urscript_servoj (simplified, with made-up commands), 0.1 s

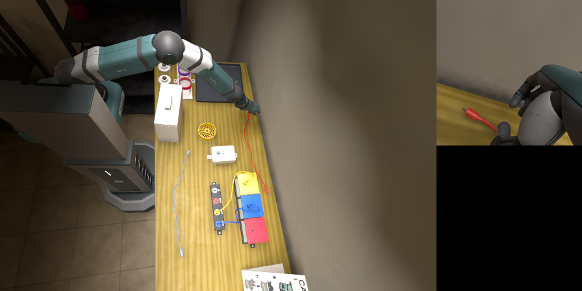R joints 85 62 76 2 24, 154 -704 887, 25 -5 -97, -23 -97 -1, 15, tips 17 26 106, 17 68 108, 6 43 74. Torso joints 718. Base. Camera -448 -381 1818, 39 -14 -91, -4 -99 14
servoj([1.4760, 1.0890, 1.3274, 0.0423, 0.4132])
rq_move(216)
set_thumb([0.017, 0.026, 0.106])
set_index([0.017, 0.068, 0.108])
set_middle([0.006, 0.043, 0.074])
set_torso([0.718])
set_base([0.000, 0.000, 0.0000])

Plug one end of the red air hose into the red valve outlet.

servoj([1.4777, 1.1862, 1.2383, 0.0217, 0.4342])
rq_move(215)
set_index([0.017, 0.067, 0.108])
set_middle([0.006, 0.044, 0.074])
set_base([0.000, 0.000, -0.0004])
